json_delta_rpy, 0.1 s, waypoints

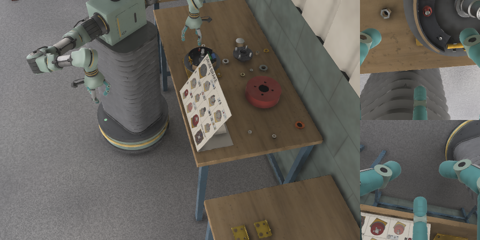R 379 -451 271, 0 0 -100, -64 77 0, 50, tips 0 -33 147, 29 16 147, -28 17 147. L 361 258 177, 0 0 -100, 98 -19 0, 99, tips 0 58 152, 49 -28 152, -49 -28 153. Base. Camera 1405 -999 1518, -41 45 -80, 74 67 0

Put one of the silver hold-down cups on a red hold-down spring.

{"right": {"position": {"x": 0.1, "y": -0.6, "z": -0.3}, "rotation": {"roll": 0.4, "pitch": -0.2, "yaw": -0.4}, "thumb": {"thumb_x": 0.0, "thumb_y": -0.8, "thumb_z": 0.1}, "index": {"index_x": -0.4, "index_y": 0.4, "index_z": 0.1}, "middle": {"middle_x": 0.5, "middle_y": 0.0, "middle_z": 0.0}}, "left": {"position": {"x": -0.1, "y": 0.6, "z": -0.1}, "grip": 1.00, "thumb": {"thumb_x": 0.0, "thumb_y": 24.0, "thumb_z": -6.0}, "index": {"index_x": 21.7, "index_y": -12.4, "index_z": -5.8}, "middle": {"middle_x": -21.8, "middle_y": -12.3, "middle_z": -5.8}}, "base": {"forward": 0.3, "left": 0.0, "turn_left": 0.0}}
